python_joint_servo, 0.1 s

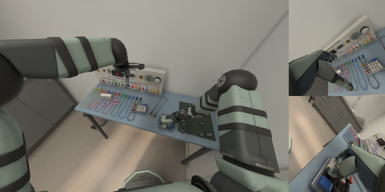R joints 119 21 -6 112 -32 -1 -85, 428 -190 36, 0 0 -100, 42 91 1, 20, tips 13 17 105, 12 61 105, 5 37 56, -8 35 50. L joints 147 -1 43 85 44 -24 -3, 571 26 360, 0 0 -100, -100 0 0, 81, tips 13 10 103, 18 -89 104, 3 -89 105, -11 -90 102. Torso joints 771. Base. Camera 134 -12 684, 67 -9 -73, -13 -99 0
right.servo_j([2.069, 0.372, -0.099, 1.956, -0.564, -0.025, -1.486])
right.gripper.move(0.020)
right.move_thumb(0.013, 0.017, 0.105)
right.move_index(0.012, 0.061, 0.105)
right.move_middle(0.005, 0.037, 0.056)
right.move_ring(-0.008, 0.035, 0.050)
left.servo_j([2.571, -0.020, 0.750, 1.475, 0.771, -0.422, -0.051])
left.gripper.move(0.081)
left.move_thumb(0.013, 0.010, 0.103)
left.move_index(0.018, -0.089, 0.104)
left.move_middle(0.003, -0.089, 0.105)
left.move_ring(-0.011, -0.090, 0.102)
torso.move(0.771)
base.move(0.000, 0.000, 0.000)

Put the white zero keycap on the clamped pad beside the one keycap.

right.gripper.move(0.005)
right.move_thumb(0.013, 0.023, 0.104)
right.move_index(0.014, 0.054, 0.104)
